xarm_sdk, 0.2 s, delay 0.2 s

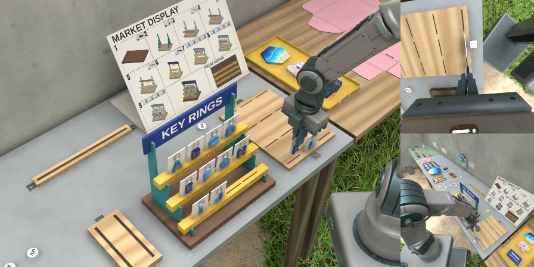R 228 -281 900, 4 -5 -100, -64 77 -6, 3. Base. Camera 516 672 1895, -2 -70 -71, -100 3 0
arm.set_servo_cartesian([227.8, -280.9, 899.6, -176.5, -0.1, -140.4])
arm.set_gripper_position(25)
base.move(0.0, 0.0, 0.0)

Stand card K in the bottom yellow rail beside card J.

arm.set_servo_cartesian([286.3, -234.7, 939.5, -173.5, 1.7, -140.0])
arm.set_gripper_position(2)
base.move(-0.1, 0.0, 0.0)
